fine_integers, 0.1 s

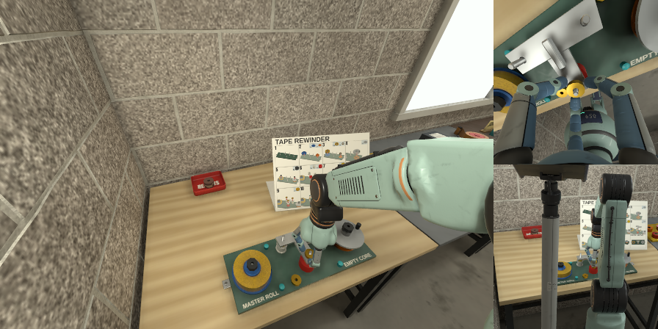R 365 -2 73, -1 0 -100, -67 -74 1, 31, tips 0 -23 146, 20 12 146, -21 11 146. Base. Camera 65 205 619, 81 -5 -58, -6 -100 0
36540,-235,7336,29286,-11212,-77,3117,0,-2317,14607,2003,1243,14637,-2114,1141,14617,0,0,0

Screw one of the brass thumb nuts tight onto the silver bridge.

36535,-235,7311,31148,-4211,-95,3230,0,-2376,14603,2088,1274,14638,-2130,1179,14612,-2,-1,0
